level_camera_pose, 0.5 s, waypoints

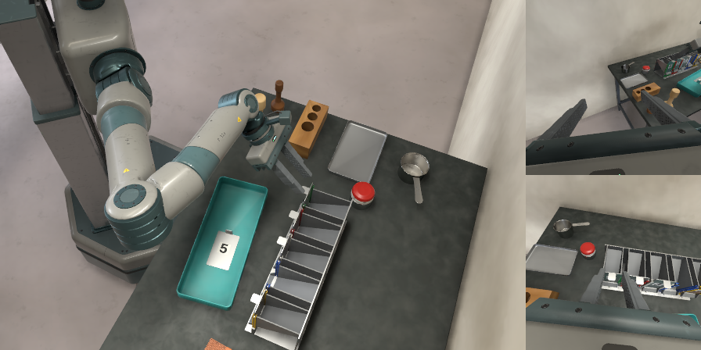R 123 1071 655, 59 76 -25, -39 0 -92, 40. L 97 928 1271, 65 50 -58, -65 -3 -76, 128. Camera 2051, 2 85 53, 100 -3 0
R531768414559576475461500408040 L524732568565550442435497424128

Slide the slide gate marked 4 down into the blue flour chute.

R533776413559576475461500408036
